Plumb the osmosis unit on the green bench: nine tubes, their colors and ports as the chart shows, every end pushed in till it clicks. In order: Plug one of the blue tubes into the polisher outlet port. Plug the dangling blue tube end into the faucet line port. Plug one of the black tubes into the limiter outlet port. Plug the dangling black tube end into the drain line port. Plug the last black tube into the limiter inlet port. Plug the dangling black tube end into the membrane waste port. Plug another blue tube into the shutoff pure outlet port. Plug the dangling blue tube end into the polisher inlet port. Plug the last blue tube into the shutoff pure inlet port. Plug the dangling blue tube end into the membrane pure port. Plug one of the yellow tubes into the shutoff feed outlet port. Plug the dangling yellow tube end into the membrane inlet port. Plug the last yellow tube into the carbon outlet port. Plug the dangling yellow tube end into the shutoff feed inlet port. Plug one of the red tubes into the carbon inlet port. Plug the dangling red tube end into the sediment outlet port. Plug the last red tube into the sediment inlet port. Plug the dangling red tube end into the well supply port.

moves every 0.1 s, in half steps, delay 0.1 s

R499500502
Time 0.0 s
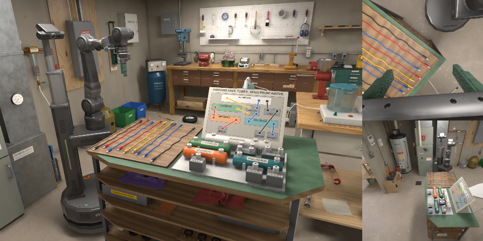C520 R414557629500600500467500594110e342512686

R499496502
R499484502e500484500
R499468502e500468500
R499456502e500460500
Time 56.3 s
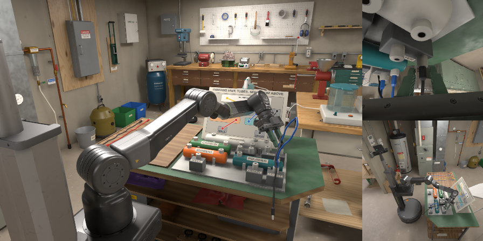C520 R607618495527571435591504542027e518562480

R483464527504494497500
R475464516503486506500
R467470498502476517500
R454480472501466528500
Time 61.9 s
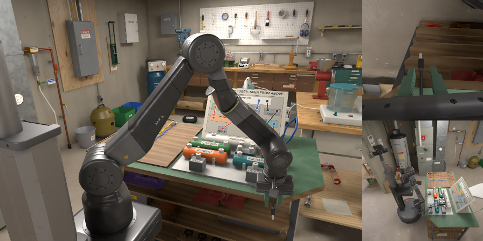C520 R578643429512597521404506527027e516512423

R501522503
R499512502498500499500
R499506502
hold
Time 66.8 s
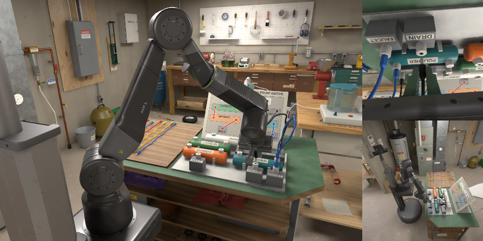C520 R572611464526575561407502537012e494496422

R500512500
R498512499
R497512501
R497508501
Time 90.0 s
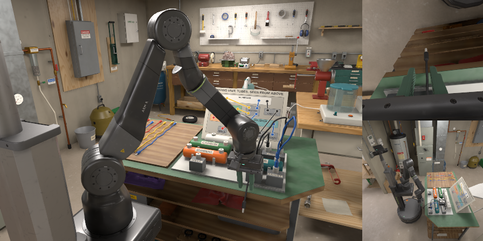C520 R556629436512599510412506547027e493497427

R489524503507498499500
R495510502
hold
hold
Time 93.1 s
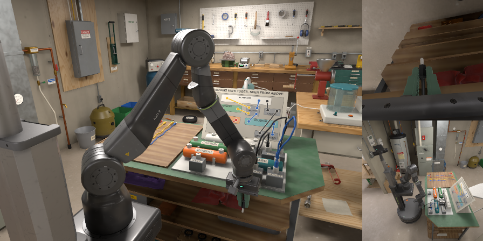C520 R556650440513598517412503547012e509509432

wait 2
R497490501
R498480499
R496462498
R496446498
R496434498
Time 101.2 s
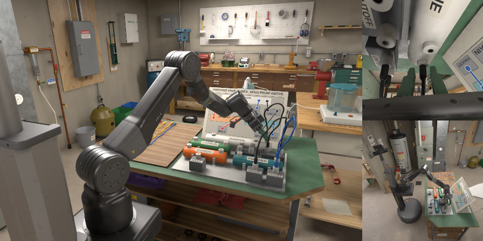C520 R600618516563577491510503599027e502526472

R474470502
R460462503499498502494
R443460505494496506500
R424462506487494511500
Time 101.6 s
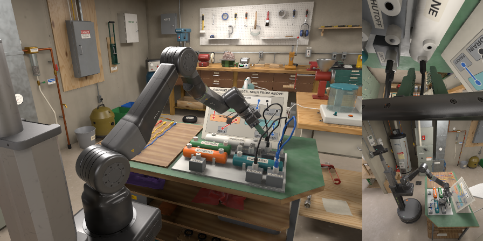C520 R596613516563577491510503599027e498521470

R404472509479490518500
R388482509472486526500
R378488510470482529500
R372488509471480532500
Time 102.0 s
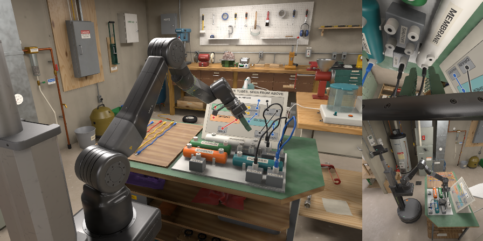C520 R575606518553583484500519598021e487514470

R369490510472480535500
R369494510471480536500
R369496510473478537500
R369498510474478538500
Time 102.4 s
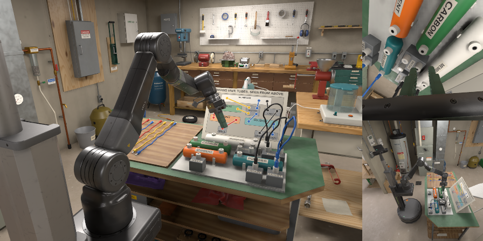C520 R550604520538589474481535592021e476510472

R367498509476478539500
R367500509476478539500
R369500510478478540500
R369502510480480541500
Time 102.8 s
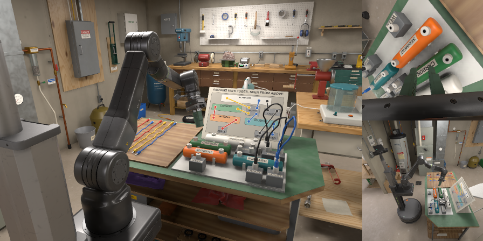C520 R518604523516590460452542577021e467509476

R372510509481480542500
R375520511484480541500
R381536510487482541500
R383546509487484541500
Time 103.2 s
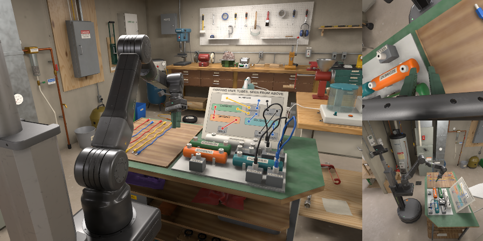C520 R490606526496586448429534562021e459512481

R386552508488484542500
R389554510489484540500
R399550508491488536500
R412544506494490531500
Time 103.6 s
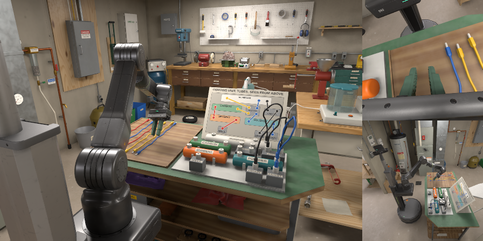C520 R465617528479577439414515549021e452520490

R436532504496492523500
R460520503498496515500
R484508500
R496502498501500503500
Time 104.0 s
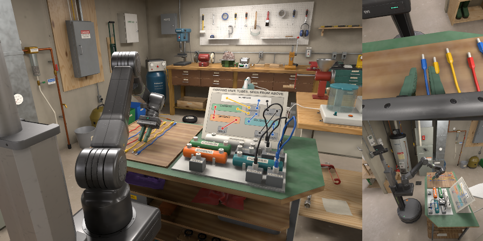C520 R450625530470570435410501543021e448527496

hold
hold
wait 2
R504500497
hold
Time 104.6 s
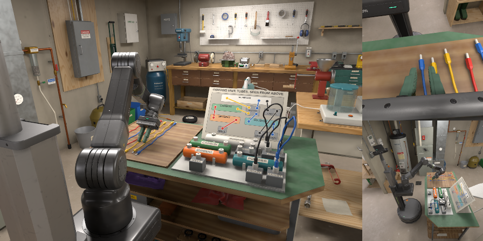C520 R449625530469570435410500543021e448527496

R502500496
hold
hold
R498504492
R496512486500498500500
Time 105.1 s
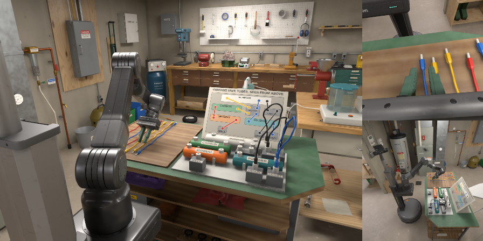C520 R450625529469570435410500543021e448527496

R492520482
R490526476500496500500
R491530475500496500500
R491528475500496500500
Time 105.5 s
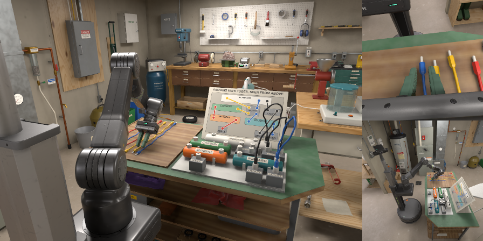C520 R448631525471569434409500541021e447528496

R493522480
R494516485500498500500
R498508492
hold
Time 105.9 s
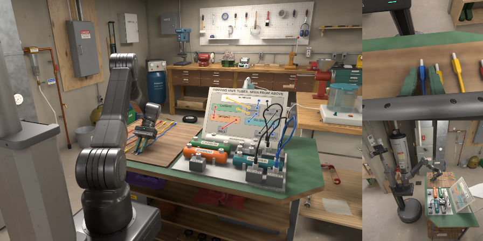C520 R446635522472569434408500539021e445528497

R499498497500500500479
hold
hold
hold
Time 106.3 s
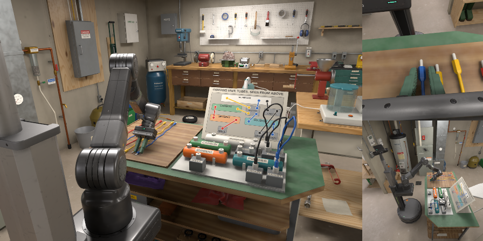C520 R446635522472569433408500539017e445529497

hold
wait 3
R502492496504500500500
R502482496509500500500
R502466496515502497500
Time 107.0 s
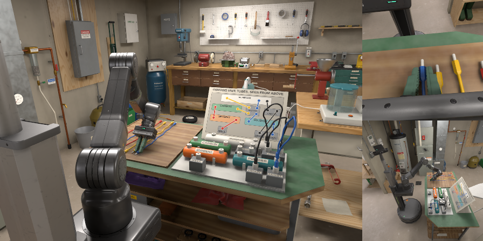C520 R446635521472570434408500539013e445528496

R503450495518504492500
R509430491521512482500
R513418489523522471500
R519406483523532462500
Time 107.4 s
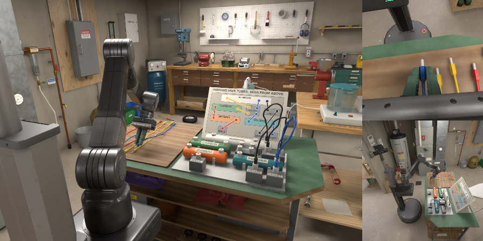C520 R448622520476582448411503546013e445515486

R522396480524542456500
R527392480525548454500
R528392479528552458500
R528392479530554462500
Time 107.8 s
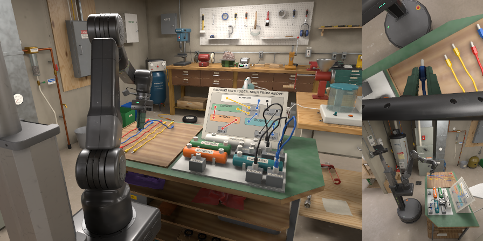C520 R452602517490594468431516570013e442496460

R528392479531554465500
R528396479529556468500
R531400481526558473500
R537410479518560480500
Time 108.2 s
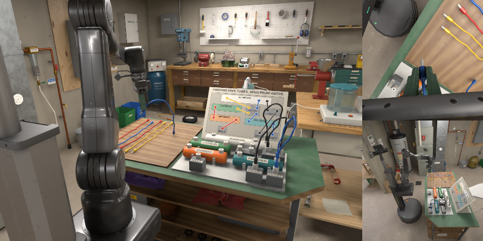C520 R458579513508599491470511595013e441485433

R540422477510564485500
R544432478501566489500
R547436478496568491500
R548440479495570488500
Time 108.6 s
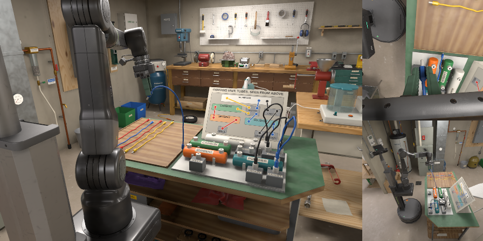C520 R468559507517598492526503597013e442483423

R548442476496568486500
R554452473497566480500
R561466472497564473500
R567484470498560467500
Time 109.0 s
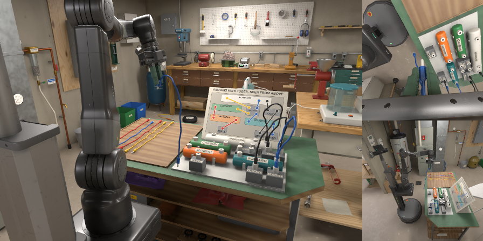C520 R480547502522595480571499570013e444483425

R570498472501552462500
R568516476498540462500
R560534483494530469500
R554554493489518478500
